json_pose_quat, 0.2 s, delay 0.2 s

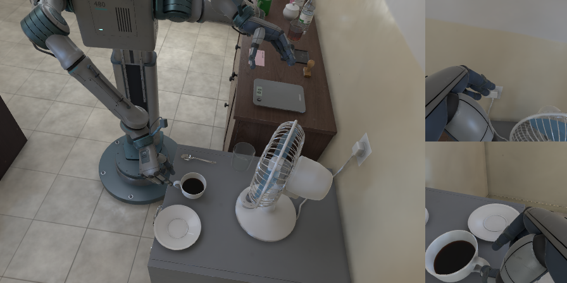R 559 214 80, 4 62 -79, 99 -11 -3, 11, tips 15 27 122, 15 68 123, 7 36 87, -9 31 78, -18 32 70. L 404 486 448, 75 17 -64, 13 -99 -12, 93, tips 15 10 122, 21 -103 119, 4 -105 123, -13 -106 119, -28 -102 98. Camera 1077 251 922, -63 10 -77, 3 99 11
{"right": {"position": [0.559, 0.214, 0.080], "rotation": [0.230, -0.707, -0.627, -0.233], "gripper": 0.011, "thumb": [0.015, 0.027, 0.122], "index": [0.015, 0.068, 0.123], "middle": [0.007, 0.036, 0.087], "ring": [-0.009, 0.031, 0.078], "little": [-0.018, 0.032, 0.070]}, "left": {"position": [0.404, 0.486, 0.448], "rotation": [0.079, -0.904, -0.033, -0.419], "gripper": 0.093, "thumb": [0.015, 0.010, 0.122], "index": [0.021, -0.103, 0.119], "middle": [0.004, -0.105, 0.123], "ring": [-0.013, -0.106, 0.119], "little": [-0.028, -0.102, 0.098]}}

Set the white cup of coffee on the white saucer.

{"right": {"position": [0.563, 0.234, 0.054], "rotation": [0.231, -0.703, -0.631, -0.233], "gripper": 0.010, "middle": [0.006, 0.036, 0.087], "little": [-0.017, 0.032, 0.071]}}
